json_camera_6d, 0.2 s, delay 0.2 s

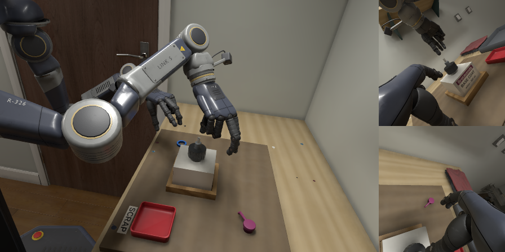R 69 31 595, -8 87 49, 61 43 -67, 91, tips 15 -6 124, 23 100 125, 6 100 125, -10 40 66, -22 39 60. L -75 -3 779, 34 94 7, -62 17 76, 96, tips 15 12 123, 24 -104 125, 6 -106 125, -10 -40 66, -21 -39 60. Base. Camera 514, 8 -87 -49
{"right": {"position": [0.069, 0.031, 0.595], "rotation": [0.791, -0.249, 0.559, 0.607, 0.431, -0.667], "gripper": 0.091, "thumb": [0.015, -0.006, 0.124], "index": [0.023, 0.100, 0.125], "middle": [0.006, 0.100, 0.125], "ring": [-0.010, 0.040, 0.066], "little": [-0.022, 0.039, 0.060]}, "left": {"position": [-0.075, -0.003, 0.779], "rotation": [-0.705, 0.301, -0.643, -0.625, 0.166, 0.763], "gripper": 0.096, "thumb": [0.015, 0.012, 0.123], "index": [0.024, -0.104, 0.125], "middle": [0.006, -0.106, 0.125], "ring": [-0.010, -0.040, 0.066], "little": [-0.021, -0.039, 0.060]}, "base": [0.000, 0.000, 0.000]}

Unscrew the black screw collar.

{"right": {"position": [0.043, 0.010, 0.620], "rotation": [0.935, -0.105, 0.339, 0.345, 0.489, -0.801], "gripper": 0.091, "thumb": [0.015, -0.006, 0.124], "index": [0.023, 0.100, 0.125], "middle": [0.006, 0.100, 0.125], "ring": [-0.010, 0.040, 0.065], "little": [-0.021, 0.039, 0.060]}, "left": {"position": [-0.075, -0.003, 0.779], "rotation": [-0.704, 0.301, -0.643, -0.626, 0.166, 0.762], "gripper": 0.096, "thumb": [0.015, 0.012, 0.123], "index": [0.024, -0.106, 0.124], "middle": [0.006, -0.106, 0.125], "ring": [-0.010, -0.040, 0.066], "little": [-0.022, -0.039, 0.059]}, "base": [0.000, 0.000, 0.000]}
